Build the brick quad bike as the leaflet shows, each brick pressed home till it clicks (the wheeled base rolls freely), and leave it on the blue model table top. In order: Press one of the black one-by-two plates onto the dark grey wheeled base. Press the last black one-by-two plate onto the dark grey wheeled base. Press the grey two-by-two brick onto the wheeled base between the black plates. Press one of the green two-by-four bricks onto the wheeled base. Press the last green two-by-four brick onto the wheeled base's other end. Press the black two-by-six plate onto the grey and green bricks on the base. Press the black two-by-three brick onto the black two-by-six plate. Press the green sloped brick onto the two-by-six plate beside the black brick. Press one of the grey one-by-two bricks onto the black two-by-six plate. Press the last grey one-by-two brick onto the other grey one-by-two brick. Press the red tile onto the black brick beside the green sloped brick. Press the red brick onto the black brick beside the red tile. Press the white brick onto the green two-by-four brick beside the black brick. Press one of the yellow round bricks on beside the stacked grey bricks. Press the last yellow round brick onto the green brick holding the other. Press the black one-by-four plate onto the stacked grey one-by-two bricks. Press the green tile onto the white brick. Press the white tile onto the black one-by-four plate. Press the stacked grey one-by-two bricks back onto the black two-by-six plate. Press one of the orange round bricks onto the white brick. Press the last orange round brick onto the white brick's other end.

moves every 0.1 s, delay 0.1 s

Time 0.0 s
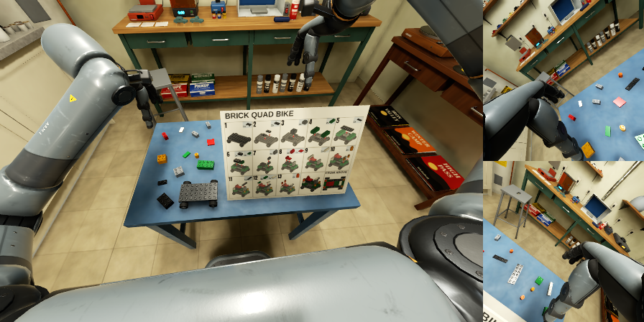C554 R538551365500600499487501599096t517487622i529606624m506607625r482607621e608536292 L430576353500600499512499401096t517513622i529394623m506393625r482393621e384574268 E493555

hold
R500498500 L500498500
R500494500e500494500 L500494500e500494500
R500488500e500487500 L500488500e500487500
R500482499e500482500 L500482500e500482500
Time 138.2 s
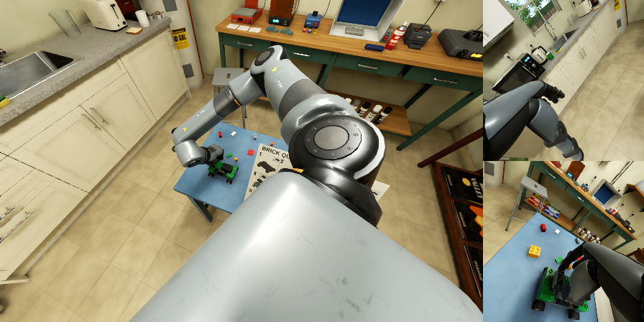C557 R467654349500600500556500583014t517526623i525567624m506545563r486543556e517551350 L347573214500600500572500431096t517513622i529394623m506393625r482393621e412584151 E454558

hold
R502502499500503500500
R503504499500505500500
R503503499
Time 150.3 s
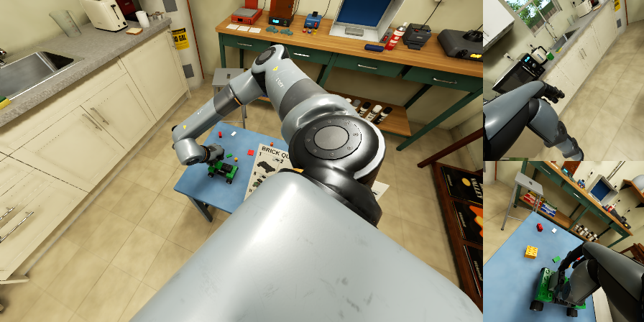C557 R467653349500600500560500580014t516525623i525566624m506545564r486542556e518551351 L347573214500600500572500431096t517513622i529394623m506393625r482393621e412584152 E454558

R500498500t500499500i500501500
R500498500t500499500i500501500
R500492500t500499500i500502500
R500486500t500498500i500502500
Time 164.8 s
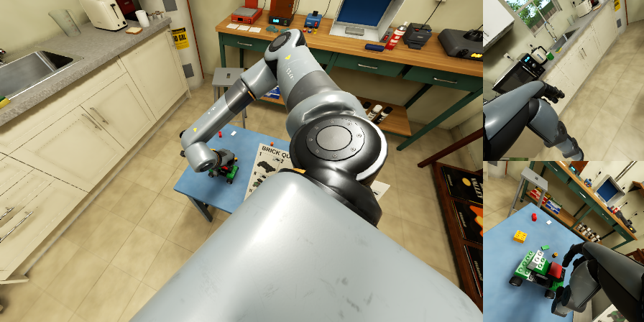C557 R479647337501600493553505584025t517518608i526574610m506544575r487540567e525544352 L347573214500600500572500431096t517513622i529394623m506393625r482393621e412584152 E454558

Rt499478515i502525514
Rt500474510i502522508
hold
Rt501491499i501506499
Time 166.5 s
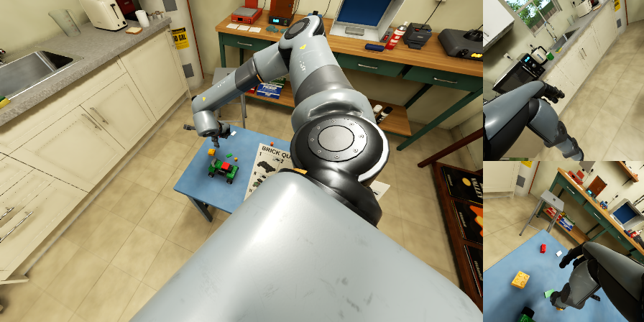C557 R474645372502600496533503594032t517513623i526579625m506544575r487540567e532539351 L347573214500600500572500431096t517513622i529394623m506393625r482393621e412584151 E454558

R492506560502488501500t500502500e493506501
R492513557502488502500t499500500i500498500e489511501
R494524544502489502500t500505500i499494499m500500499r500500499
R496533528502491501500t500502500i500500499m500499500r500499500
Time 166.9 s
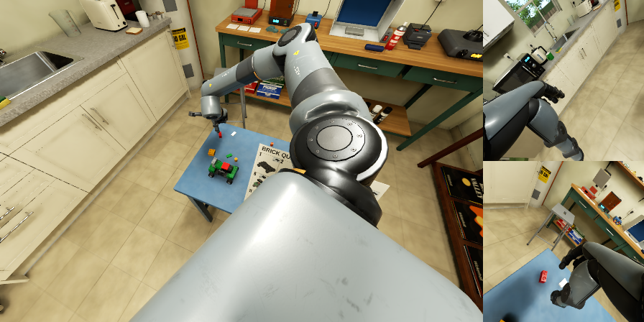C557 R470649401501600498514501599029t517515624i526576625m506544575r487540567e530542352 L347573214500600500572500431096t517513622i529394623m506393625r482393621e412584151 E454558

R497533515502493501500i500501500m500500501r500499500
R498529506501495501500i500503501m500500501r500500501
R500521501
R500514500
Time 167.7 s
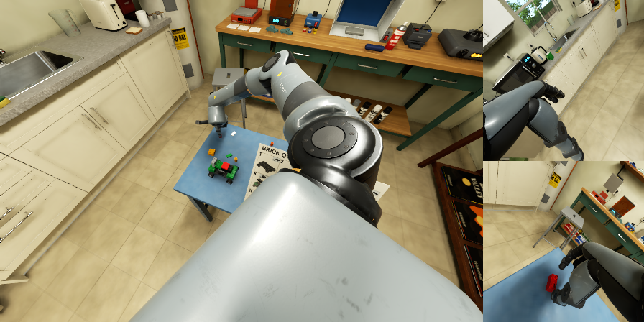C557 R469665407501600500505500600027t517517624i526576625m506544575r487540567e523554350 L347573214500600500572500431096t517513622i529394623m506393625r482393621e412584151 E454558

hold
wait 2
R499507500500500501500
R499513500
R500514500
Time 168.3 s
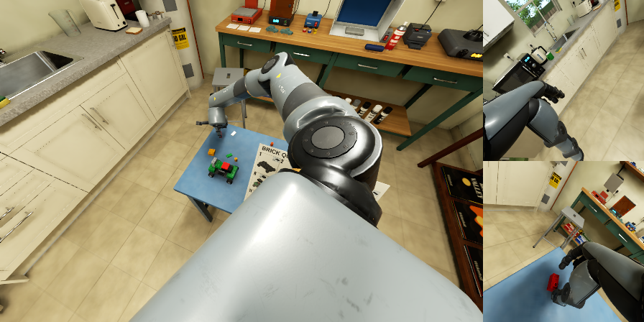C557 R469666407500600500504500600027t517517624i526576625m506544575r487540567e522555350 L347573214500600500572500431096t517513622i529394623m506393625r482393621e412584152 E454558

R500511500
R500507500
R500504499
hold
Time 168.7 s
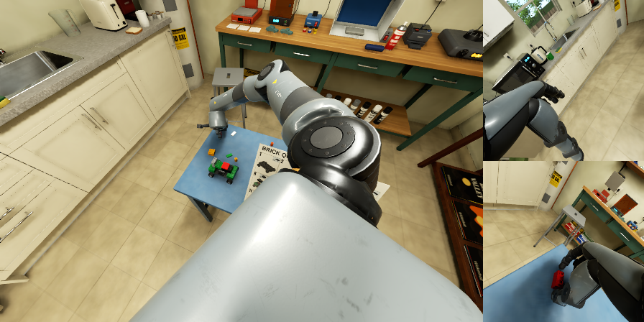C557 R468671407500600500504500600027t517517624i526576625m506544575r487540567e521559349 L347573214500600500572500431096t517513622i529394623m506393625r482393621e412584151 E454558

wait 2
Rt500505500i499494500
hold
Rt500505500i499494500
Rt500504500i499494500
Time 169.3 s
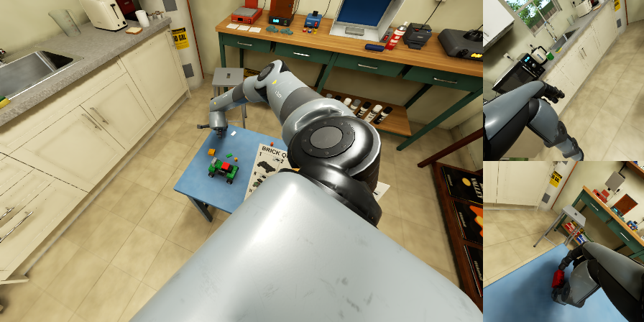C557 R469671407500600500504500600022t517520624i526571625m506544575r487540567e520559349 L347573214500600500572500431096t517513622i529394623m506393625r482393621e412584151 E454558

Rt500504500i499494500
Rt500504500i499493500
Rt501505499i500494498m500500499r500500499
Rt501514497i499486495m500500497r500500497
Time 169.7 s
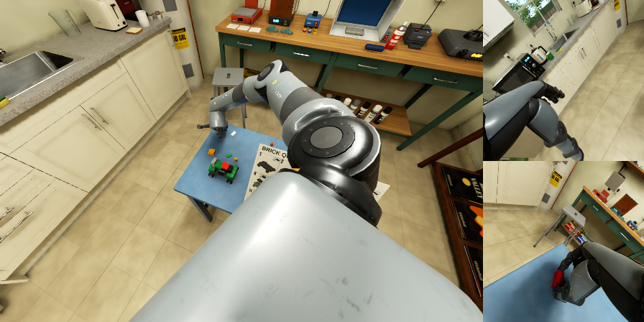C557 R469671407500600500505500600017t517522624i525567626m506544575r487540567e520559349 L347573214500600500572500431096t517513622i529394623m506393625r482393621e412584151 E454558

R500500500500499500500t502522493i498479491
Rt503524493i498478491m500500497r500500497
R500496500t504524493i498477491m500500497r500500497
R500489500m500500497r500500497
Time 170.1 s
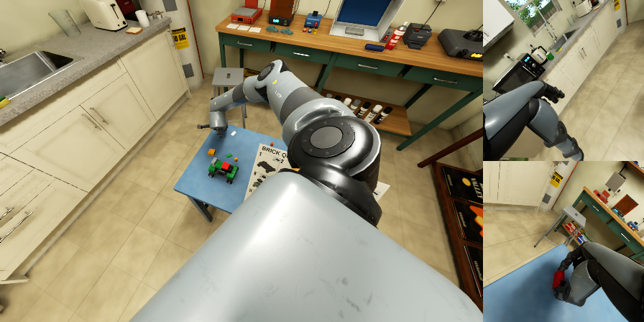C557 R469671407500600500504500600014t514524623i525565625m506544572r487540564e521559349 L347573214500600500572500431096t517513622i529394623m506393625r482393621e412584151 E454558

R501480496500501500500t506524493m500500497r500500497
R503474487500503500500m500500497r500500497
R508473473500506500500
R512477458500510500500m500500497r500501497
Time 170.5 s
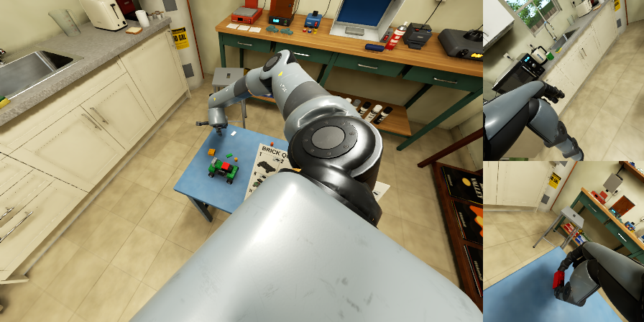C557 R469664404500600500506500600014t514524623i525565625m506544569r487540560e524553351 L347573214500600500572500431096t517513622i529394623m506393625r482393621e412584151 E454558

R515480448500514500500
R516483444499515499500m500500497
R516484442499515499500t506524493m500501498r500501499
R516485442499515499500
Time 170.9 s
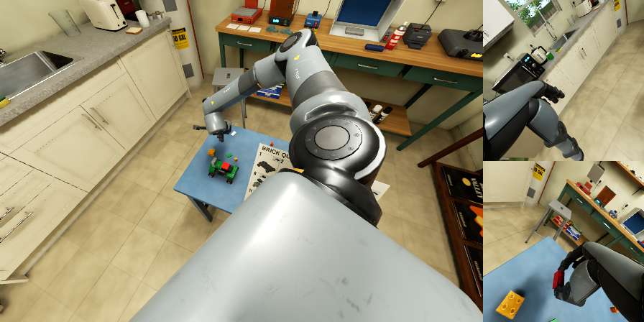C557 R475655384499600500524500597014t515524623i525565625m506544565r487541558e532544352 L347573214500600500572500431096t517513622i529394623m506393625r482393621e412584152 E454558

R516485442499515499500e502493500
R516486443499515499500e499495500
R515487447500514499500
R514490453500512499500
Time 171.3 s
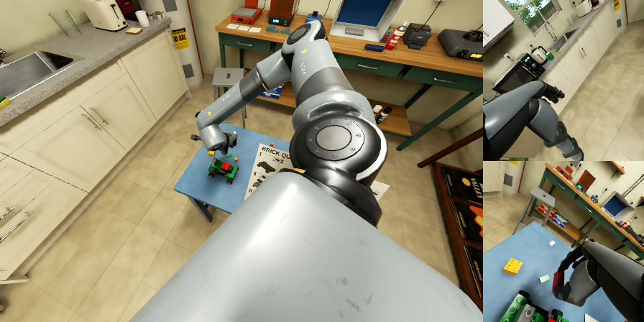C557 R482648360500600500544500590014t515524623i525565625m506545564r487542557e535541351 L347573214500600500572500431096t517513622i529394623m506393625r482393621e413584151 E454558

R511495462499509500500
R508501470499506500500
R505505480499504499500
R503507490
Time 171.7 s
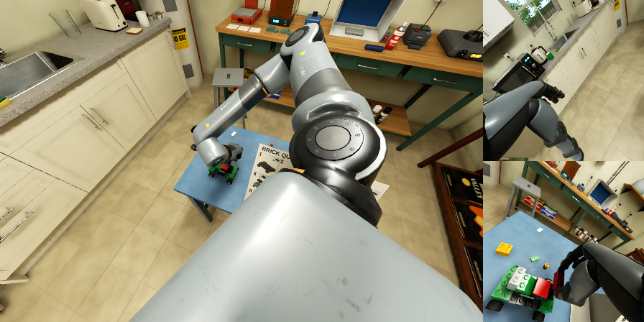C557 R487646343499600501556500583014t515524623i525565625m506545564r487542557e534542352 L347574214500600500572500431096t517513622i529394623m506393625r482393621e413584152 E454558

R501507498
R500506500t507524493m500500499r500501499
R500503500
hold
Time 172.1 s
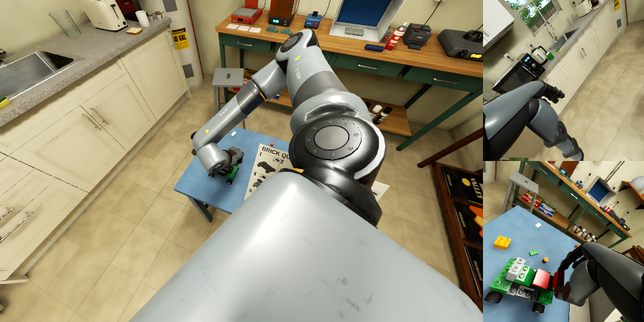C557 R487648341500600500557500582014t515524623i525565625m506545564r487542557e532545352 L347574214500600500572500431096t517513622i529394623m506393625r482393621e413584151 E454558

hold
hold
hold
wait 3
R499502501
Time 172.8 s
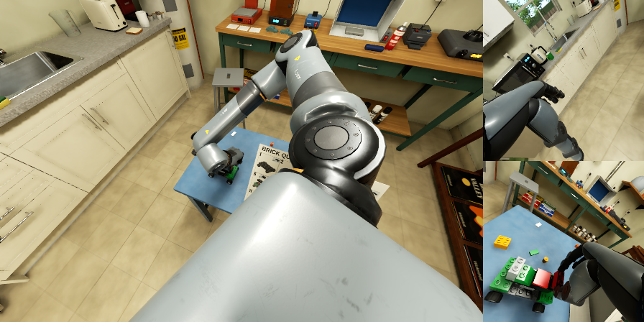C557 R487649341500600500557500582015t517524623i525565625m506545563r486543556e532545352 L347574214500600500572500431096t517513622i529394623m506393625r482393621e413584151 E454558

R498504502500501501500
R498504502
R499502501
R500502500
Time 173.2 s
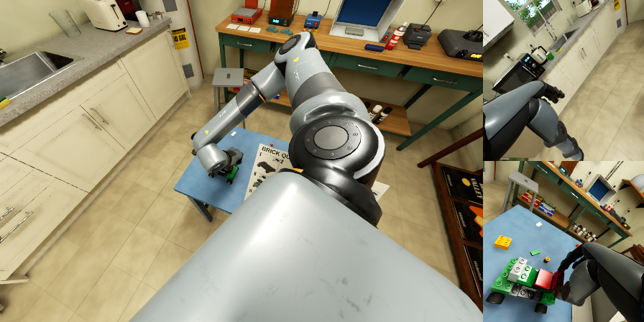C557 R487650341500600500558500582015t517524623i525565625m506545563r486543556e531546351 L347574214500600500572500431096t517513622i529394623m506393625r482393621e413584151 E454558

R500502500
R500502500
R500503500
R500503500
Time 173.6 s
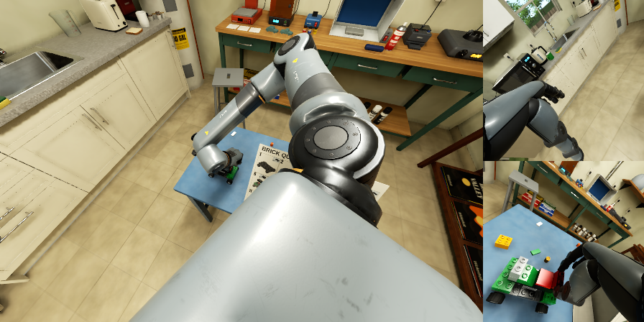C557 R487651341500600500558500582015t517524623i525565625m506545563r486543556e531546352 L347574214500600500572500431096t517513622i529394623m506393625r482393621e413584151 E454558

R500502500
R500502500
hold
hold
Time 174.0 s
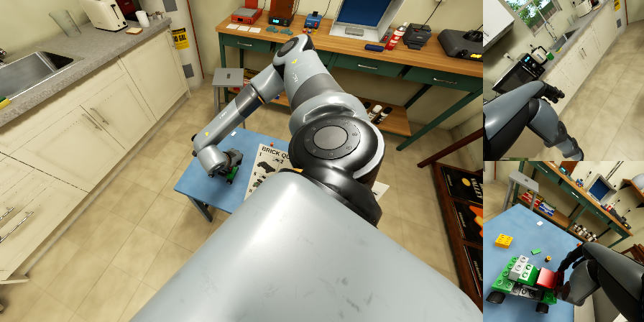C557 R487652341499600500558500582015t517524623i525565625m506545563r486543556e531547352 L347574214500600500572500431096t517513622i529394623m506393625r482393621e413584151 E454558

R500504500
R500506500
R501507500
R501506500
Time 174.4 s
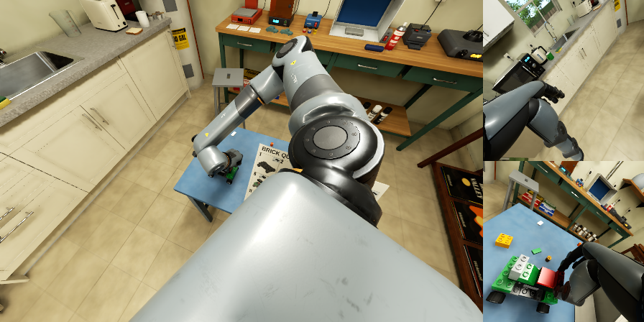C557 R486653341499600500558500582015t517524623i525565625m506545563r486543556e530547352 L347574214500600500572500431096t517513622i529394623m506393625r482393621e413584152 E454558

R501506500
hold
R501506500
hold
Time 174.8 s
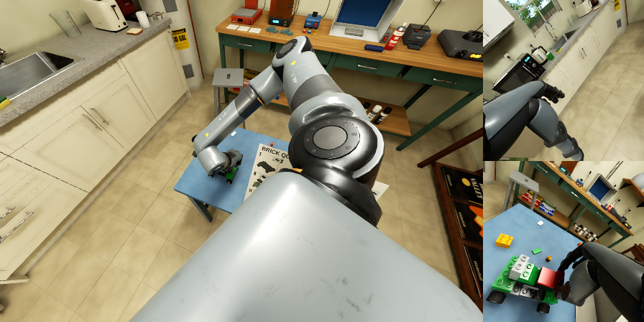C557 R486653342499600500558500582015t517524623i525565625m506545563r486543556e530548352 L347574214500600500572500431096t517513622i529394623m506393625r482393621e413584152 E454558

hold
R502502500t503515497i499486496
R502499500t501502500i500497500
Rt500499500i500501500
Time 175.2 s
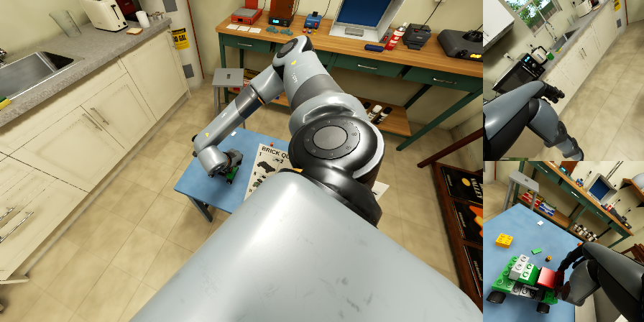C557 R487652342499600500558501582015t517524623i525565625m506545563r486543556e531547352 L347574214500600500572500431096t517513622i529394623m506393625r482393621e413584152 E454558

R500499500t500499500i500501500
R500492500t500499500i500502500
R501484501500501500500t500498500i500502500
R506478508500504500500t501494500i501508500m500499503r500499503
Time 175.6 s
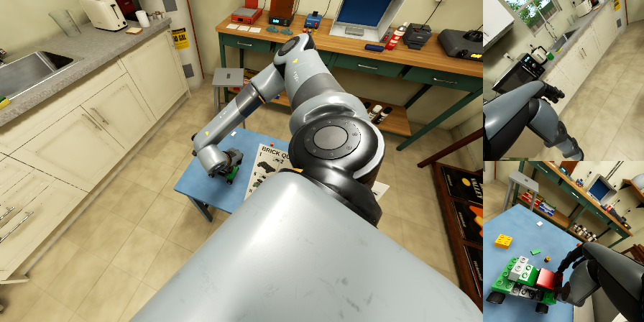C557 R487651341500600500558501582019t516521624i525567625m506545563r486543556e531546351 L347573214500600500572500431096t517513622i529394623m506393625r482393621e413584151 E454558

R512476517500508500500t500489500i501513500m500500506r500498506
R520483528499516500500t500485500i501517500m500500506r500498507
R527492537499525500500t500484500i502517500m500500506r500498506
R532498541500529500500t500489500m500500505r500499505
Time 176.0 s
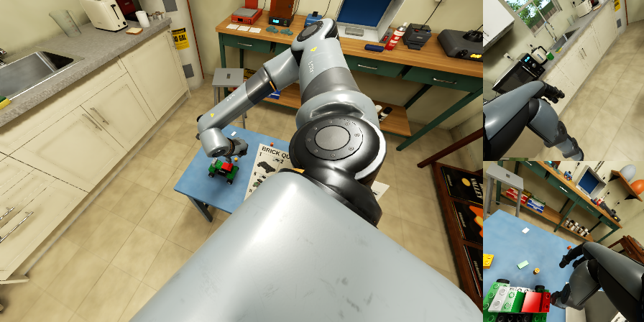C557 R493642350499600499572501570039t516509624i527583625m506544569r487541562e540540351 L347574214500600500572500431096t517513622i529394623m506393625r482393621e413584152 E454558

R534500539500529500500m500500505
R539500532500529500500m500500503
R545500524500530500500
R549500513500529500500
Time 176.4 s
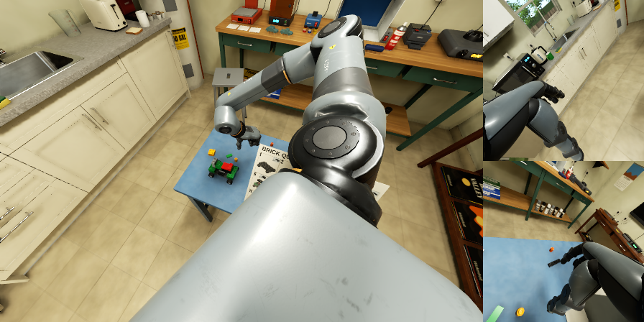C557 R509642365499600500595501532051t516500624i528591625m506544574r487540566e550538348 L347574214500600500572500431096t517513622i529394623m506393625r482393621e413584151 E454558

R551500504500529500500
R552500497500529500500
R552501492500529500500
R551501491500529500500
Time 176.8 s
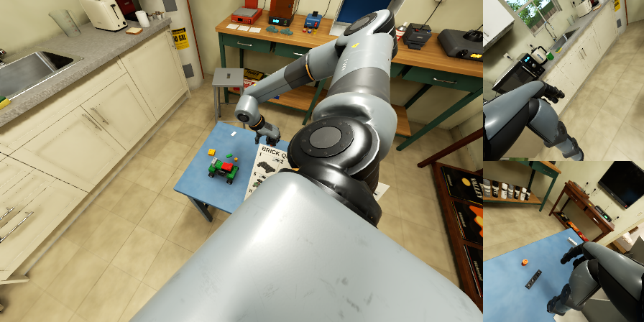C557 R531642366499600500599501489051t516500624i528591625m506544574r487540566e561534343 L347573214500600500572500431096t517513622i529394623m506393625r482393621e413584151 E454558

R551500491499529500500
R551500491499529500500
R551501491500529500500
R552501491500529500500
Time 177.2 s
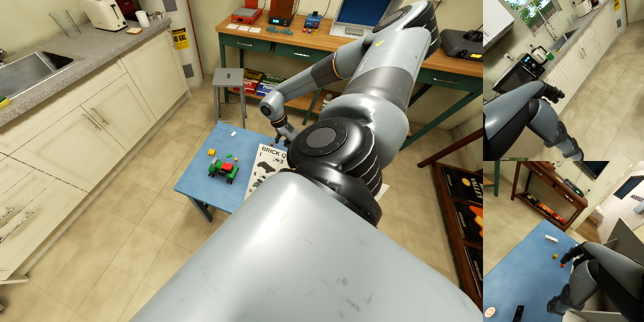C557 R552642362500600500585500448051t516500624i528591625m506544574r487540566e571530336 L347574214500600500572500431096t517513622i529394623m506393625r482393621e413584151 E454558

R551500491499529500500
R551500491499529500500
R551500491500529500500
R551501491500529500500
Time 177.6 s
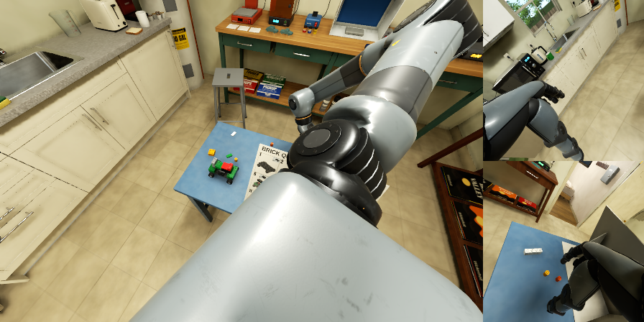C557 R575642358500600500555500416051t516500624i528591625m506544574r487540566e577526331 L347574214500600500572500431096t517513622i529394623m506393625r482393621e413584151 E454558

R551502491500529501500
R548510492500529501500
R543519493500529500500
R534530495500528500500
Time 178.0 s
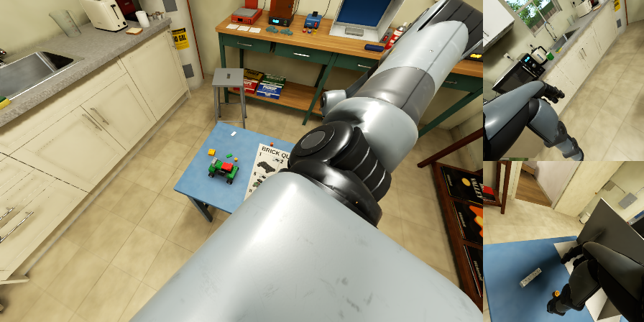C557 R596645355500600500513500401051t516500624i528591625m506544574r487540566e579527329 L347574214500600500572500431096t517513622i529394623m506393625r482393621e413584152 E454558

R523537497501526500500
R512537498501519500500
R505530498501512500500
R500521499501506501500e495522505
